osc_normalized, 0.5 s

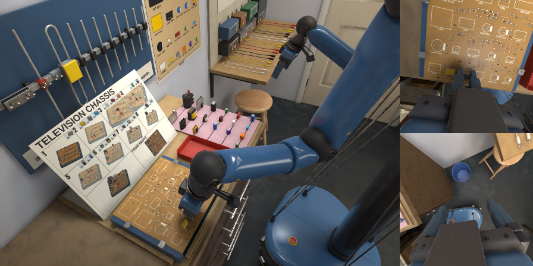R 456 -159 117, 30 0 -96, 0 -100 0, 94. L 330 608 79, 25 5 -97, 20 -98 0, 17. Base. Camera 64 842 707, 49 -53 -69, -76 -64 -4

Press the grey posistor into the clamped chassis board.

[0.000, 0.000, 0.000, 0.000, 0.000, 0.000, -1.00, -0.006, 0.000, -0.019, 0.000, 0.000, 0.000, 1.00, 0.000, 0.000, 0.000]
